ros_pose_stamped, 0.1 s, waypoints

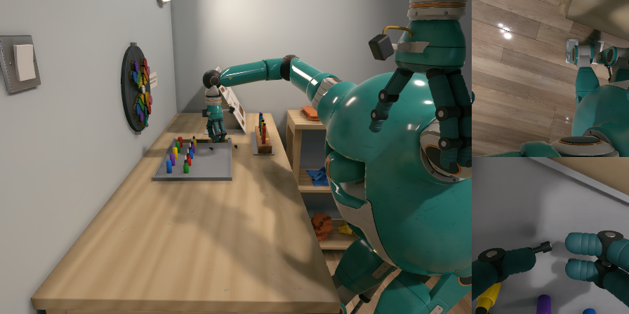R 350 -570 44, -2 1 -100, -21 98 2, 21, tips 0 -20 129, 12 19 130, -12 19 130. L 242 285 309, 0 0 -100, 0 -100 0, 126, tips 0 75 145, 12 -74 147, -12 -74 147. Base. Camera 580 645 441, -23 -91 -35, -97 25 0
right_pose: {position: {x: 0.3497, y: -0.5701, z: 0.0438}, orientation: {x: 0.105, y: -0.994, z: -0.007, w: 0.011}}
right_gripper: {position: 0.0215}
right_thumb: {thumb_x: 0.0000, thumb_y: -0.0197, thumb_z: 0.1292}
right_index: {index_x: 0.0115, index_y: 0.0189, index_z: 0.1302}
right_middle: {middle_x: -0.0115, middle_y: 0.0188, middle_z: 0.1301}
left_pose: {position: {x: 0.2423, y: 0.2849, z: 0.3091}, orientation: {x: -1.000, y: 0.000, z: 0.000, w: 0.000}}
left_gripper: {position: 0.1261}
left_thumb: {thumb_x: 0.0000, thumb_y: 0.0751, thumb_z: 0.1454}
left_index: {index_x: 0.0115, index_y: -0.0740, index_z: 0.1466}
left_middle: {middle_x: -0.0115, middle_y: -0.0740, middle_z: 0.1466}
base: {forward: 0.0000, left: 0.0000, turn_left: 0.000}

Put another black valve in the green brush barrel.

right_pose: {position: {x: 0.3517, y: -0.5698, z: 0.0427}, orientation: {x: 0.037, y: -0.999, z: -0.004, w: 0.011}}
right_gripper: {position: 0.0219}
right_thumb: {thumb_x: 0.0000, thumb_y: -0.0200, thumb_z: 0.1293}
right_index: {index_x: 0.0115, index_y: 0.0192, index_z: 0.1303}
right_middle: {middle_x: -0.0115, middle_y: 0.0191, middle_z: 0.1302}
left_pose: {position: {x: 0.2420, y: 0.2849, z: 0.3095}, orientation: {x: -1.000, y: 0.000, z: 0.000, w: 0.000}}
base: {forward: 0.0002, left: 0.0003, turn_left: 0.001}
